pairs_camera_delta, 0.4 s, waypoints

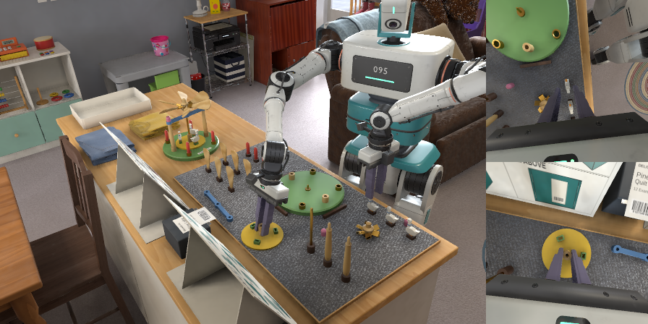R 58 208 1287, -12 91 39, -60 -38 71, 19. L 413 94 1309, 7 85 52, 83 -34 44, 32. Base. Camera 889, -7 -85 -52

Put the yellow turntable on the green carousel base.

R: position x=+18 y=-45 z=+2 rotation rx=-0.3 ry=-3.3 rz=-1.9 grip=-19 | L: position x=+0 y=+0 z=+0 | base forward=+0 left=+0 turn_left=+0.0
